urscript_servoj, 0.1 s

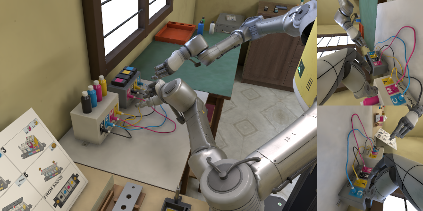R joints 25 64 -50 116 20 -23 -22, 652 -262 122, 81 -10 -58, 12 99 0, 19, tips 15 26 134, 17 75 135, 7 47 80, -11 43 71. L joints 50 49 -69 119 19 -34 -16, 641 29 172, 80 -12 -59, 15 99 0, 30, tips 13 -18 134, 16 -83 136, 7 -47 80, -11 -44 71. Torso joints 754. Base. Camera 451 813 727, 14 -80 -58, -98 -20 4
servoj([0.4371, 1.1158, -0.8733, 2.0292, 0.3453, -0.4094, -0.3879]) # right
rq_move(208) # right
set_thumb([0.015, 0.026, 0.134]) # right
set_index([0.017, 0.075, 0.135]) # right
set_middle([0.007, 0.047, 0.080]) # right
set_ring([-0.011, 0.043, 0.071]) # right
servoj([0.8644, 0.8508, -1.2061, 2.0727, 0.3364, -0.6011, -0.2809]) # left
rq_move(180) # left
set_thumb([0.013, -0.018, 0.134]) # left
set_index([0.016, -0.083, 0.136]) # left
set_middle([0.007, -0.047, 0.080]) # left
set_ring([-0.011, -0.044, 0.071]) # left
set_torso([0.754])
set_base([0.000, 0.000, 0.0000])

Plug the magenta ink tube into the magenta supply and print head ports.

servoj([0.3897, 1.1811, -0.8273, 2.1697, 0.3213, -0.4753, -0.3345]) # right
rq_move(182) # right
set_thumb([0.013, 0.019, 0.134]) # right
set_index([0.016, 0.082, 0.135]) # right
set_middle([0.006, 0.047, 0.080]) # right
set_ring([-0.011, 0.044, 0.071]) # right
set_thumb([0.014, -0.018, 0.134]) # left
